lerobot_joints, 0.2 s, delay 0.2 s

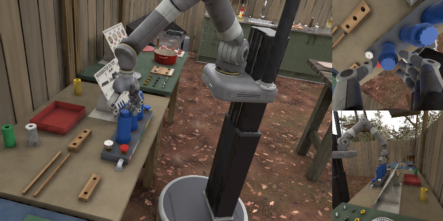R joints -40 41 -36 112 25 46 120, 554 100 209, 0 0 -100, -87 -49 0, 57, tips 0 -41 176, 30 38 178, 0 39 178, -30 38 178. Torso joints 932. Base. Camera 595 1159 813, -19 -86 -48, -98 15 12
{"j1.pos": -40.4, "j2.pos": 40.8, "j3.pos": -35.6, "j4.pos": 111.7, "j5.pos": 25.4, "j6.pos": 45.6, "j7.pos": 120.3, "grip.pos": 37, "thumb_x.pos": 0.0, "thumb_y.pos": -41.0, "thumb_z.pos": 175.5, "index_x.pos": 30.3, "index_y.pos": 38.2, "index_z.pos": 178.0, "middle_x.pos": 0.0, "middle_y.pos": 39.2, "middle_z.pos": 178.1, "ring_x.pos": -30.3, "ring_y.pos": 38.1, "ring_z.pos": 177.7, "t1.pos": 932.4, "forward.pos": 0.0, "left.pos": 0.0, "turn_left.pos": 0.0}

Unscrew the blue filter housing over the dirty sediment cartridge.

{"j1.pos": -48.9, "j2.pos": 46.1, "j3.pos": -47.1, "j4.pos": 111.9, "j5.pos": 35.5, "j6.pos": 51.6, "j7.pos": 156.9, "grip.pos": 37, "thumb_x.pos": 0.0, "thumb_y.pos": -40.6, "thumb_z.pos": 175.4, "index_x.pos": 30.3, "index_y.pos": 37.8, "index_z.pos": 177.5, "middle_x.pos": 0.0, "middle_y.pos": 39.1, "middle_z.pos": 178.3, "ring_x.pos": -30.3, "ring_y.pos": 38.0, "ring_z.pos": 177.8, "t1.pos": 932.5, "forward.pos": -0.1, "left.pos": 0.0, "turn_left.pos": 0.0}
